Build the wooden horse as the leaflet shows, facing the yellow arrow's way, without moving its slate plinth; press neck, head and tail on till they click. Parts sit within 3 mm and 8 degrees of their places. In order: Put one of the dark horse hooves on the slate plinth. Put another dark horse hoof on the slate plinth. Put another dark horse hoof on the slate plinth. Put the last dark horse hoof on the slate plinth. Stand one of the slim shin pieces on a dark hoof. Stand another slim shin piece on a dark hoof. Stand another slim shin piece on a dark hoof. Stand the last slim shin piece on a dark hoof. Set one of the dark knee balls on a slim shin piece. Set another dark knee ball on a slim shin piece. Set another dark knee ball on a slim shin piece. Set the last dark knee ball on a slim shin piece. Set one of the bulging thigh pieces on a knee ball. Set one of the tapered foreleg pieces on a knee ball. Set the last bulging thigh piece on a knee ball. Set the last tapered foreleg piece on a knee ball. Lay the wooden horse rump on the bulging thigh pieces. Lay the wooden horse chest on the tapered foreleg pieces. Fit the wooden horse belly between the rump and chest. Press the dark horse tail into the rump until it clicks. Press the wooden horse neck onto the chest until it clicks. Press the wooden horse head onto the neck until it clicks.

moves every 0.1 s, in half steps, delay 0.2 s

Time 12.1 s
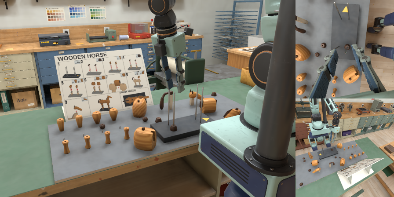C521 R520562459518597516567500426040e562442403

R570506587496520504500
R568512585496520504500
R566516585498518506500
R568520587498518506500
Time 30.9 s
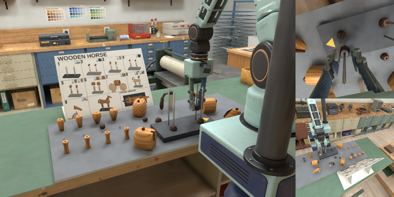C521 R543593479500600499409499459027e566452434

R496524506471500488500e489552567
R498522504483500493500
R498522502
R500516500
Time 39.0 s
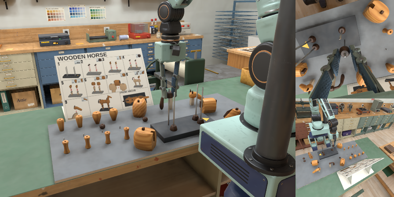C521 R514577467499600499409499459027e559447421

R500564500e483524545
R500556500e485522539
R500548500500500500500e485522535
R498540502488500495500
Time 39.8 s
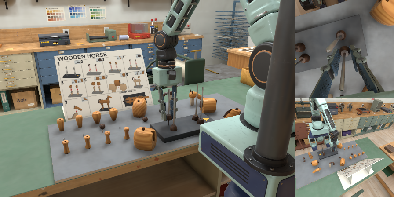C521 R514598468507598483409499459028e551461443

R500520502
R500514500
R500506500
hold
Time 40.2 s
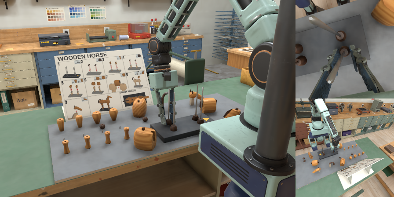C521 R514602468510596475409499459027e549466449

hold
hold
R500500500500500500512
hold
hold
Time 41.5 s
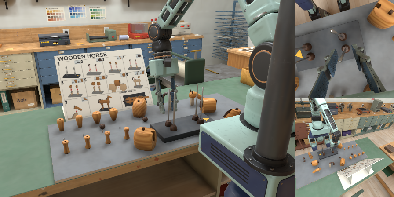C521 R514587468510597476409499459040e552460442

R496398498502500500500
R473418490504500502500
R440460476506500504500
R417500468508500503500
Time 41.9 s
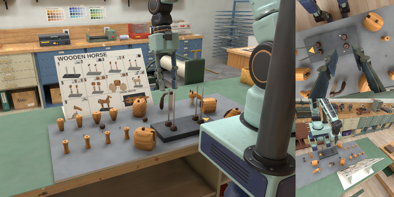C521 R512563467509597478409499459040e557450428

R409528462510500503500
R413544462512500505500
R417552466513500507500
R423560467513500507500
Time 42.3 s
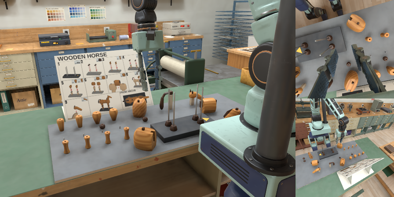C521 R496565460507599485409500459040e552450426

R428570471513500507500
R440574476511500507500
R459572483510500505500
R475562490508500505500e467522512
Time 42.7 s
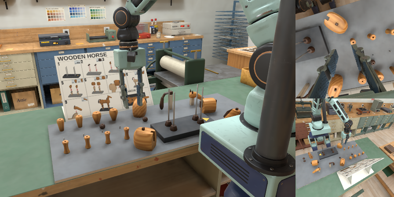C521 R480579453503600494409500459040e542455428

R488548495506500504500e481516511
R498532500504500504500
hold
hold
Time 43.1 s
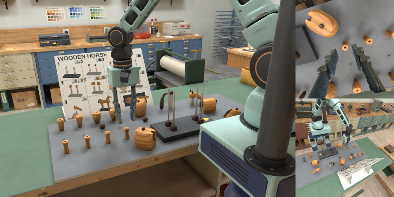C521 R475592452501600499409500459040e534460431

hold
hold
R500520500500500500494
R500540500
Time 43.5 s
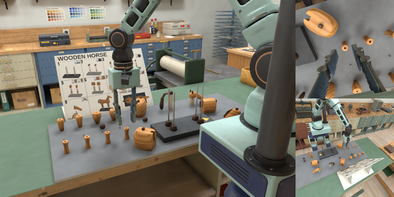C521 R475592452500600499409500459040e534460431

R498544500
R498534500
R500524500
R500516500
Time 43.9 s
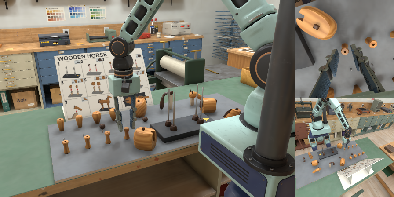C521 R475600452500600499409500459034e530463433

R500508500
hold
hold
hold
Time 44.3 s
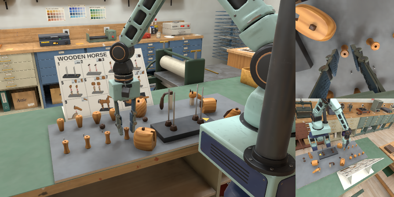C521 R475603452500600500409500459034e528465434

R500500500500500500479
hold
hold
hold
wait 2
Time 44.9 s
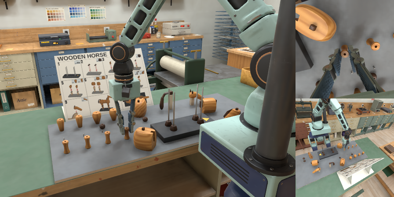C521 R475603452500600500409500459019e528465434

R500486500
R500460500500500500490
R504432502
R510412503
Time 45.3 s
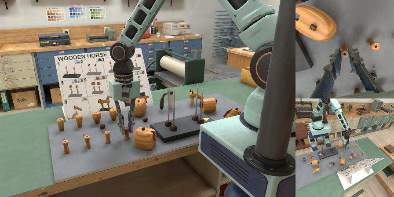C521 R475602452500600500409500459019e529465434

R521404509
R533406514
R545414519
R558420524
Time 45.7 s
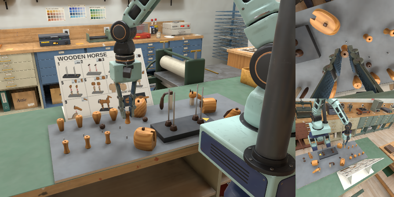C521 R477584453499600500409499459018e539456428

R570430527
R576438531
R583446534
R585452534
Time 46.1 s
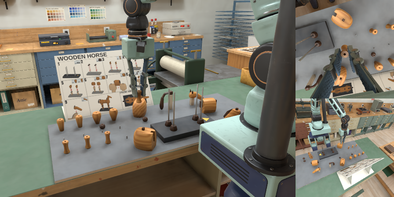C521 R489567457499600500409499459018e552448419

R587460534
R589464534
R591466536
R591468536
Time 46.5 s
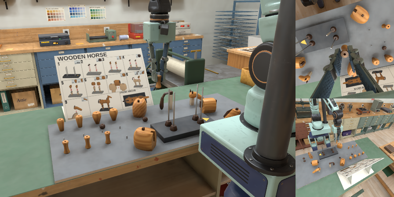C521 R507556465499600499409499459018e562443410

R591476538
R593484537
R585504534
R568526527
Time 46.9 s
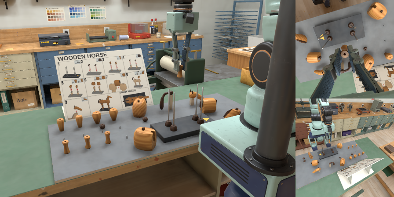C521 R527549473499600499409498459018e567441404

R547540519
R521538509
R506528504
hold
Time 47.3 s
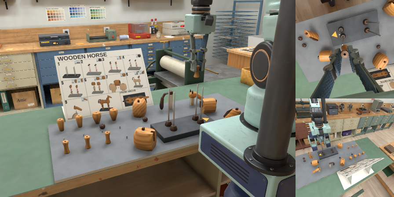C521 R542553479499600499409498459018e569442406

R500502500
hold
hold
R500506498
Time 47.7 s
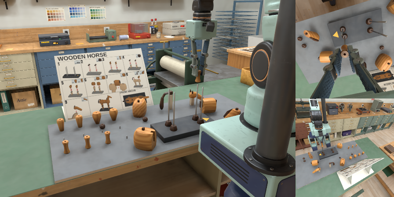C521 R543557479499600499409499459018e568442408

R500512498
R500516498
R498516500
R500520500
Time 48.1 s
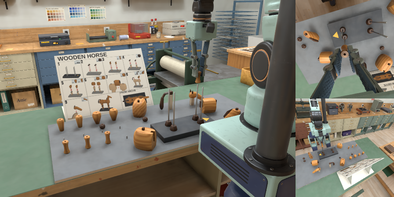C521 R543559479499600499409499459018e568442409

R500526500
R500540500
R500552500
R500560500
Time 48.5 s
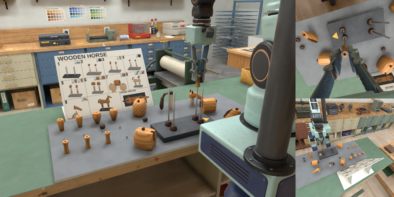C521 R543563479499600499409499459018e568443411

R500566500
R500568500
R500566500e497520548
R500560500e497520546
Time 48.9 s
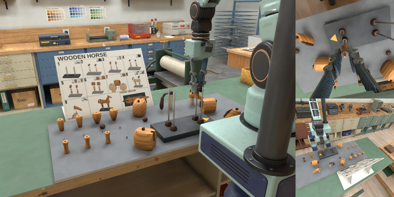C521 R543577479499600499409499459018e566446422

R500550500502500500500e493518537
R500538498e492514527
R500524498e495510518
R500514500
